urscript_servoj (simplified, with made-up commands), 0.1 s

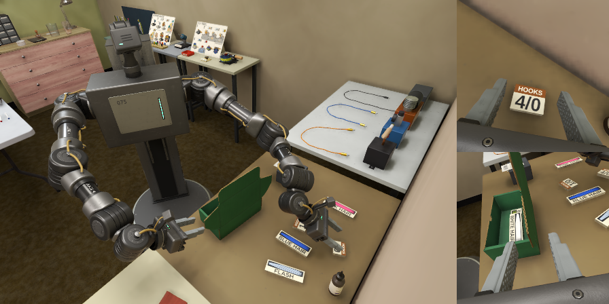R joints 90 -3 -115 40 -14 69 -112, 620 114 175, -37 80 -47, 91 42 0, 40. L joints 65 38 -57 54 -46 -67 -57, 729 563 65, 40 65 -64, 85 -52 0, 64. Torso joints 535. Base. Camera 1147 114 867, -76 17 -62, 26 96 -5
right: servoj([1.5698, -0.0481, -2.0027, 0.6899, -0.2391, 1.2071, -1.9547])
right: rq_move(163)
left: servoj([1.1363, 0.6612, -1.0032, 0.9345, -0.8095, -1.1698, -0.9904])
left: rq_move(106)
set_torso([0.535])
set_base([0.000, 0.000, 0.0000])

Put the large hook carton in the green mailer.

right: servoj([1.5704, -0.0471, -2.0022, 0.6920, -0.2394, 1.2061, -1.9548])
left: servoj([1.1282, 0.6430, -1.0848, 0.8491, -0.6852, -1.0869, -1.0384])
left: rq_move(115)
set_base([0.000, 0.000, 0.0002])
